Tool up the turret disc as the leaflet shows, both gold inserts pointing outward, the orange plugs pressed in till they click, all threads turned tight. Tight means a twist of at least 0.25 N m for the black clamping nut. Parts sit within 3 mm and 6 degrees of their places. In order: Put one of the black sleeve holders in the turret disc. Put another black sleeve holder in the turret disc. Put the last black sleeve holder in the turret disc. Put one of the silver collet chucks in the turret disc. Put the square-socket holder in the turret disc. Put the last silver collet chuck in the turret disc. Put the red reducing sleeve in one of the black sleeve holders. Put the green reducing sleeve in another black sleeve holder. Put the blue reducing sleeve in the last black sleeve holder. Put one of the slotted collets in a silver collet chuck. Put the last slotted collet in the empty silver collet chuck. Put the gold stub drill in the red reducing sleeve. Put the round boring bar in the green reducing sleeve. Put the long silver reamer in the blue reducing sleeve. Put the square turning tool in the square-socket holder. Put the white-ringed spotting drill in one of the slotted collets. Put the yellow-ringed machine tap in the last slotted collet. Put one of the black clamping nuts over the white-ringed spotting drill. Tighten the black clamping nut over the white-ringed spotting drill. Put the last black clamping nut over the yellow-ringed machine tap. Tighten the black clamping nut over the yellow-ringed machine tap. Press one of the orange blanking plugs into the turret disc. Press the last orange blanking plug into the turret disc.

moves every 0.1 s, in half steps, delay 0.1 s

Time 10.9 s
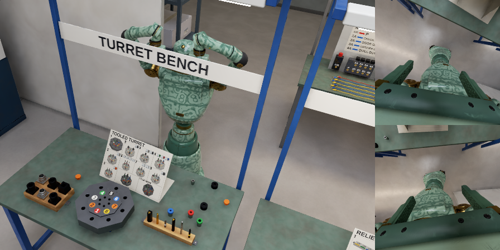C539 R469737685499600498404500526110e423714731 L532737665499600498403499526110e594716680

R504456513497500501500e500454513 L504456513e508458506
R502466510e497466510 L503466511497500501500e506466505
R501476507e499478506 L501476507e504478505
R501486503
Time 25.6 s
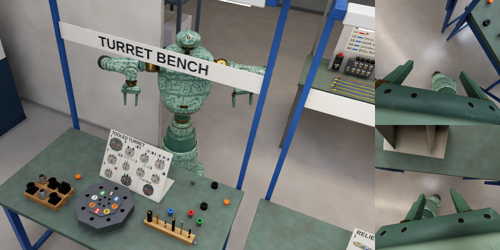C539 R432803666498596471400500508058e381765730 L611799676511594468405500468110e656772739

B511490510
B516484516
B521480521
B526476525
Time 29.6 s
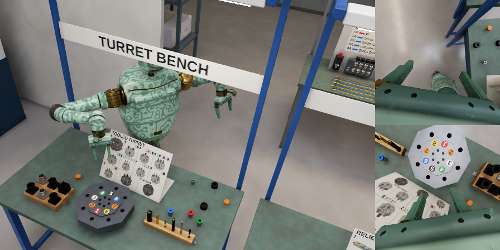C539 R404811552509596472403501474058e340780608 L580799651525594477432500426110e589772728

R389538488501522503500e482550570
R389538488501522503500
R390538486499522502500
R389536488499522502500e496534552
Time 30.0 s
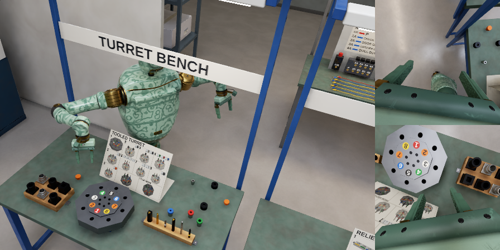C539 R382819549504596471401501489058e337789622 L581799651525594477432500426110e589771728

R389536488499522502500e501534541
R389536488499522502500e505536534
R390538486499522502500e506528523
R391538489500522500500e507528517
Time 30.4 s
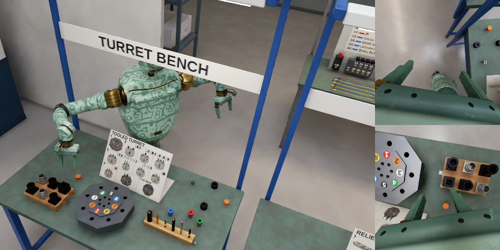C539 R359827547499596471400500505058e337796630 L581799651525594477432500426110e589772728

R389536488499522502500e506522510
R390536486499522502500e506518501
R389538488501522503500e506514492
R392538487499522502500e507514486
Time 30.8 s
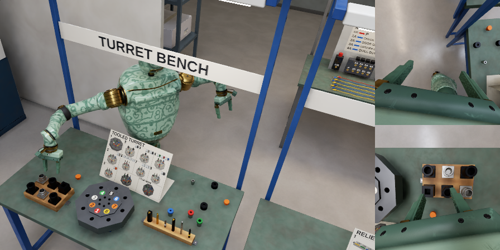C539 R336835544495596472402501520058e339800630 L581799651525594477432500426110e589772728

R394538488499522502500e508514480
R403542488499522502500
R415546490499518502500
R441548492498514504500
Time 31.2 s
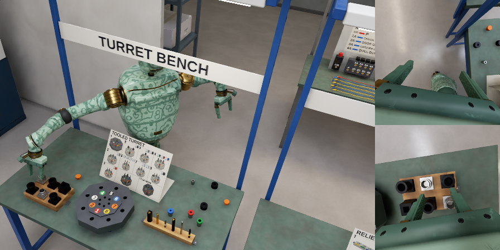C539 R315844542491596473406501535058e340802625 L580799651525594477432500426110e589772728

R467542494498510504500
R487524495
R496508498
hold
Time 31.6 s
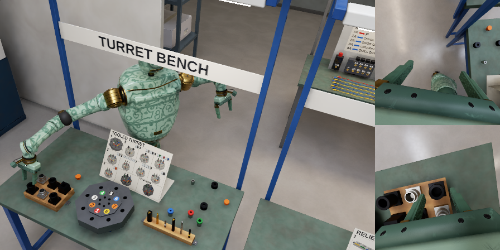C539 R309851541488596473408500540058e341802624 L581799651525594477432500426110e589772728

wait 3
R501498498
hold
R501498498
hold
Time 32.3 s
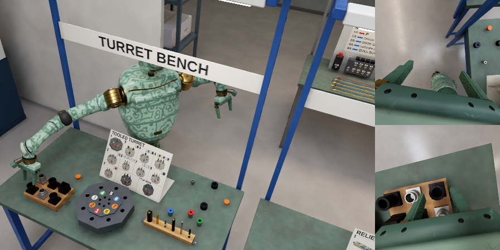C539 R309851541488596473408500540058e341802624 L581799651525594477432500426110e589772728

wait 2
R500516496e506510492
R500532491498502499500
R499544493
R499544497
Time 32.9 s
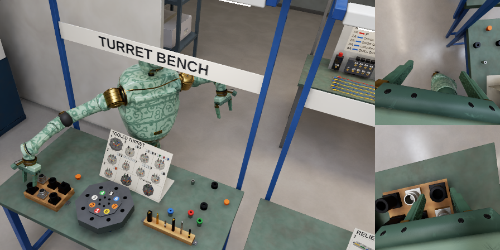C539 R309856539488595473409501541058e342804622 L581799651525594477432500426110e589772728

R500538500500500500500
R502530501
R502516501
hold
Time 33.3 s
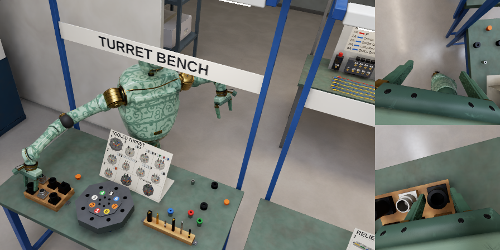C539 R309863539488596473409501541058e343806621 L581799651525594477432500426110e589772728

hold
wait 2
R500500500500500500460
R500500500500500500460
R500500500500500500460
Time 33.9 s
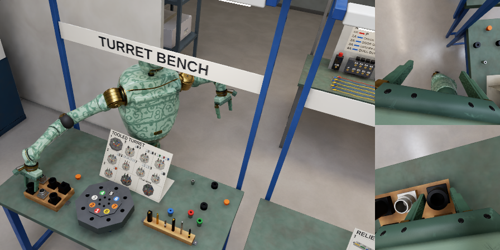C539 R309863539488595473409501541042e343806622 L581799651525594477432500426110e589772728

R500500500500500500490
R500500500500500500490
R500500500500500500490
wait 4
R498470499e497496501
R501438498
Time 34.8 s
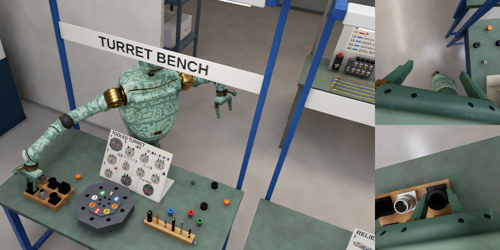C539 R309862539489596473409501541042e343806622 L580799651525594477432500426110e589772728

R511408492
R524398488e486466497
R552408473e491470486
R575432460e496474478
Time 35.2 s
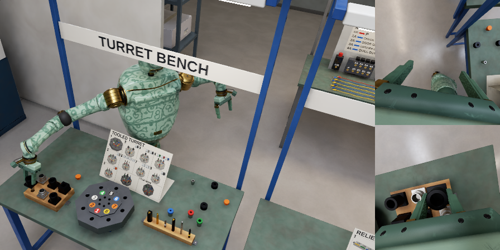C539 R314844537488596473409501541042e340800621 L580799651525594477432500426110e589772728

R591456450e499474468
R599472448e501472462
R604480448e503466454
R604482448
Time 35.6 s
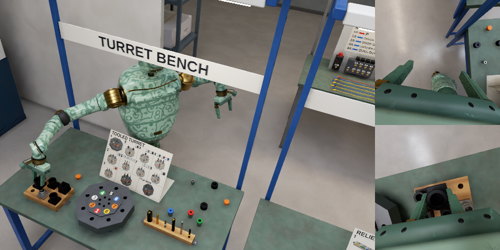C539 R333839526488596473409500541042e340794614 L580799650525594477432500426110e589772728

R601484449e507438443
R601482449497500501500e511422440
R603482450e521418430
R603482450e533430427
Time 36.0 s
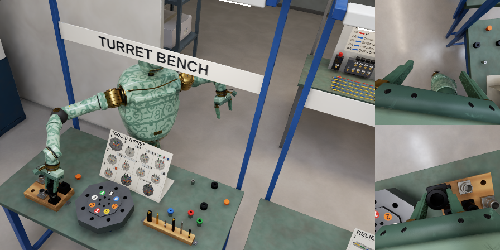C539 R354837516487595473409500542042e343780601 L580799650525594477432500426110e589772728

R605484449e546446425
R604484448e556456427
R604484448e560466428 Le501502498
R603484450e565476430 Le500498500
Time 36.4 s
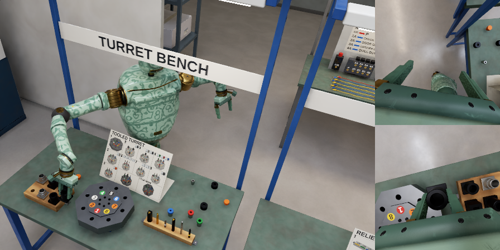C539 R375835505488596473409500542042e354770586 L580799650525594477432500426110e589772727

R602486451e573482434 Le499496502
R599488452
R594494454
R582504459
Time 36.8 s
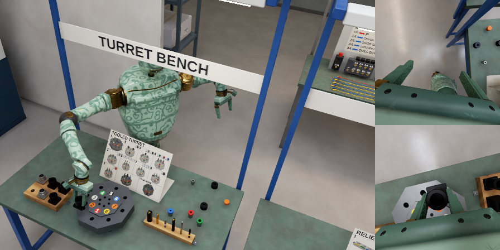C539 R395834495488596474409500542042e369767573 L581799650525594477432500426110e589772728

R558520471
R528528485
R506520497
hold
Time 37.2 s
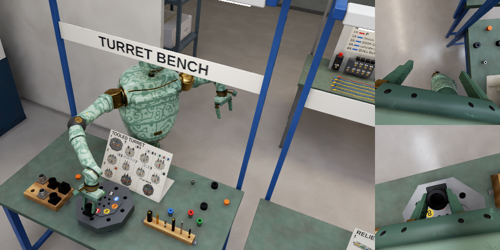C539 R404840490488596473409500542042e378769568 L581799650525594477432500426110e589772728

hold
hold
hold
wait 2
R500494504
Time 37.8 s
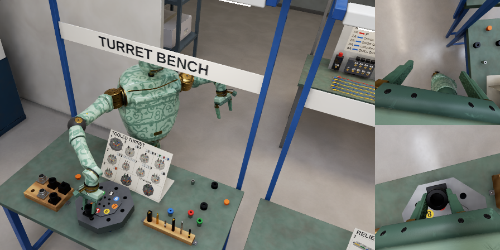C539 R403840491488596473409500541042e377769568 L581799650525594477432500426110e589772728

hold
hold
hold
R505500498502498501500
